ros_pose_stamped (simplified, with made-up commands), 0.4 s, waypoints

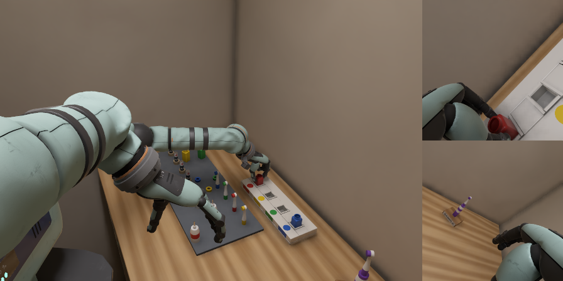R 342 33 1205, 0 0 -100, 100 0 0, 81, tips 13 -10 103, 18 89 104, 3 90 105. L 481 600 855, -1 -1 -100, -85 -52 1, 10, tips 13 -23 104, 13 -54 105, 6 -37 53. Base. Camera 423 -310 1586, -10 84 -54, 99 10 -2
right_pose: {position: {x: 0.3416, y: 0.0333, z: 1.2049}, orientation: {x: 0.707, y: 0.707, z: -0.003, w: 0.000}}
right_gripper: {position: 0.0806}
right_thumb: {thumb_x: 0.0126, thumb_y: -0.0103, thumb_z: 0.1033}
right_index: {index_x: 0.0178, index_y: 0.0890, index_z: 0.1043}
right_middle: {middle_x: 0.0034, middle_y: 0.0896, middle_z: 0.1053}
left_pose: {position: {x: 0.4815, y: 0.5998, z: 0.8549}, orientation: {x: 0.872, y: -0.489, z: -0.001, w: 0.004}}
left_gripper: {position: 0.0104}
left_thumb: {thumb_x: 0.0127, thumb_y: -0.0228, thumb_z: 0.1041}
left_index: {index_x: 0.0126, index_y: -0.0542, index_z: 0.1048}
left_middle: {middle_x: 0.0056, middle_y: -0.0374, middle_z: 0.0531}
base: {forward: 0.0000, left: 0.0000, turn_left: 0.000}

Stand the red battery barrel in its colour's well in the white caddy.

right_pose: {position: {x: 0.3416, y: 0.0333, z: 1.2049}, orientation: {x: 0.707, y: 0.707, z: -0.002, w: 0.000}}
left_pose: {position: {x: 0.4815, y: 0.6006, z: 0.8557}, orientation: {x: 0.872, y: -0.490, z: -0.001, w: 0.004}}
left_gripper: {position: 0.0131}
left_thumb: {thumb_x: 0.0126, thumb_y: -0.0206, thumb_z: 0.1042}
left_index: {index_x: 0.0126, index_y: -0.0565, index_z: 0.1050}
left_middle: {middle_x: 0.0056, middle_y: -0.0375, middle_z: 0.0531}
